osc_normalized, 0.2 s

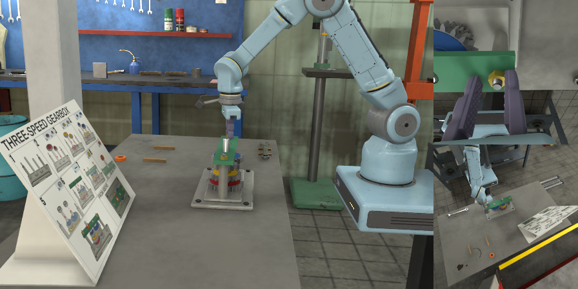R 531 -50 141, 0 0 -100, 18 -98 0, 27. Base. Camera 494 1226 448, 6 -96 -26, -100 -6 2

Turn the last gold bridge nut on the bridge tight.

[0.037, -0.016, 0.000, -0.003, -0.001, 0.659, 0.25, 0.000, 0.000, 0.000]
